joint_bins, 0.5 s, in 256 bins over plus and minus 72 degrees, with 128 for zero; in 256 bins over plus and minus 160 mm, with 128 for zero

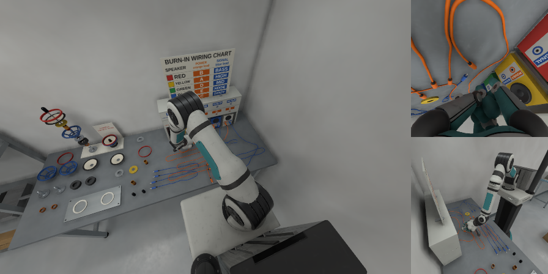R joints -20 55 106 87 -34 -31, 630 64 51, 47 -42 -78, 58 -51 63, 45, tips 0 34 64, -14 13 85, 17 23 147, -17 23 146, 15 3 80. Torso joints 780. Base. Camera 13 164 918, 57 -20 -80, -33 -94 0

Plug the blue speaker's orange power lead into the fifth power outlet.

125 138 120 140 124 131 70 128 128 128 128 128 128 128 128 128 128 128 128 128 128 128 128 128 128 128
